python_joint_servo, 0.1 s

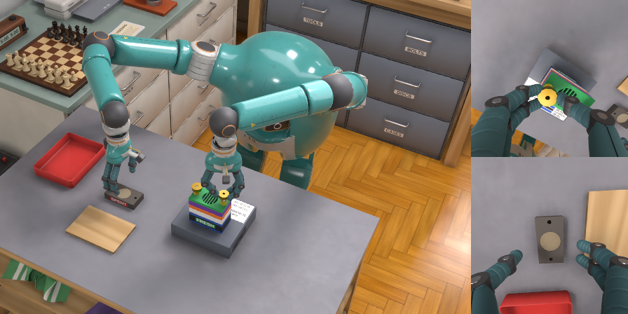R joints 130 86 -95 101 107 -86 49, 515 -310 80, 0 0 -100, 99 -14 0, 78, tips 0 -48 145, 12 47 147, -12 47 147. L joints 153 35 -111 65 134 -86 163, 559 4 180, 1 1 -100, 37 -93 -1, 17, tips 0 17 145, 12 -18 147, -12 -17 146. Torso joints 371. Base. Camera 1637 357 1366, -70 -21 -68, -32 95 3
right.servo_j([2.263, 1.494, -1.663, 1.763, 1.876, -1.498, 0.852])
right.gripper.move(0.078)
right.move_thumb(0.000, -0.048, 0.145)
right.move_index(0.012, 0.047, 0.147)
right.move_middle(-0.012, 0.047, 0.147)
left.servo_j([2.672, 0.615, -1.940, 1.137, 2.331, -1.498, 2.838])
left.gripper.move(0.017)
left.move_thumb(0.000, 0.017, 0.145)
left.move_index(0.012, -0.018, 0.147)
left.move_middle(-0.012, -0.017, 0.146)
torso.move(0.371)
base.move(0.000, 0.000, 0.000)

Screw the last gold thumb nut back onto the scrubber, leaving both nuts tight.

left.servo_j([2.667, 0.616, -1.940, 1.146, 2.328, -1.490, 2.843])
left.gripper.move(0.002)
left.move_thumb(0.000, 0.002, 0.140)
left.move_index(0.012, -0.004, 0.142)
left.move_middle(-0.012, -0.007, 0.143)
